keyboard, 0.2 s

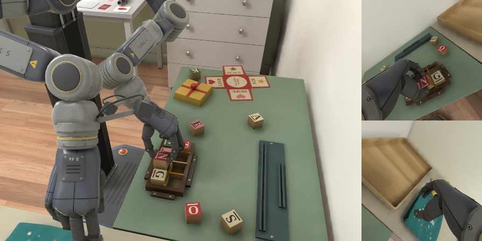R -142 455 278, 0 100 0, 2 0 -100, 42, tips 15 18 125, 23 76 126, 6 75 125, -10 40 66, -21 39 59. L -50 563 533, -2 99 -13, -97 1 23, 31, tips 15 -23 124, 24 -69 125, 6 -69 125, -10 -42 58, -22 -40 53. Base. Camera 626, 0 65 76, 100 1 0

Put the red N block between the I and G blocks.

R> x1 L> d2 f1 w2 x15
